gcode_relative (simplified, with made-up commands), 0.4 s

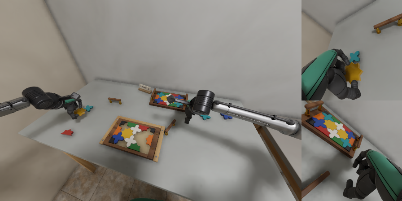R 504 -133 58, 0 0 -100, 98 -21 0, 21, tips 17 21 106, 17 71 108, 7 44 74, -10 40 66, -21 39 60. L 481 446 57, 1 1 -100, -95 -31 -1, 27, tips 17 -18 107, 16 -78 108, 7 -43 65, -10 -41 58, -21 -40 52. Base. Head 6 33. Camera 151 9 466, 75 9 -66, 10 -99 -2

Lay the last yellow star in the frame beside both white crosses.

T1 G91 G1 X67.2 Y-98.3 Z-0.9 A0.0 B0.2 C-0.9 S17.0
T1 M100 (thumb) 0.0 0.4 0.8
T1 M100 (index) 0.1 -0.1 0.1
T1 M100 (middle) -0.7 -1.0 0.7
T1 M100 (ring) 0.1 -0.6 0.3
T1 M100 (little) 0.8 0.7 0.8
T2 G91 G1 X-28.8 Y-117.0 Z1.0 A0.2 B-0.1 C-32.0 S12.9
T2 M100 (middle) 0.0 -1.0 -1.5
T2 M100 (ring) -0.8 -2.3 -2.0
T2 M100 (little) -0.6 -1.6 -1.4
